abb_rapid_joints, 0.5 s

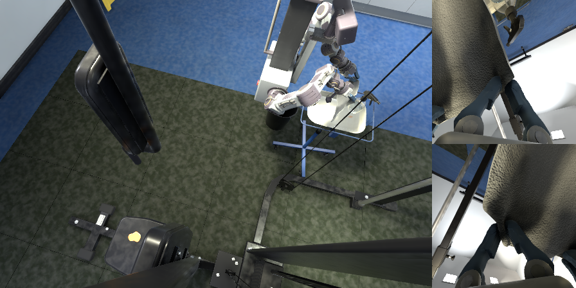R joints 156 20 67 119 65 1 -38, 421 -79 444, 83 6 -55, -43 71 -56, 4. L joints 157 15 66 116 63 0 -36, 422 61 445, 83 -6 -55, 43 70 56, 4. Torso joints 246. Base. Camera -62 -1033 1526, -10 39 -92, 95 32 3
T_ROB_R: MoveAbsJ [156.4,19.7,67.3,119.0,65.2,1.3,-37.5], vmax, fine, tool0;
T_ROB_R: g_MoveTo 4.2;
T_ROB_L: MoveAbsJ [157.5,15.0,66.3,116.3,63.1,-0.1,-35.9], vmax, fine, tool0;
T_ROB_L: g_MoveTo 4.0;
Set_torso [245.5];
Set_base [0.0,0.0,0.0];

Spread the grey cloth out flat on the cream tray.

T_ROB_R: MoveAbsJ [156.5,19.6,67.4,119.1,65.3,1.3,-37.4], vmax, fine, tool0;
T_ROB_R: g_MoveTo 5.6;
T_ROB_L: MoveAbsJ [157.5,15.0,66.3,116.4,63.2,-0.1,-35.7], vmax, fine, tool0;
T_ROB_L: g_MoveTo 6.3;
Set_base [-113.9,-69.8,-5.6];
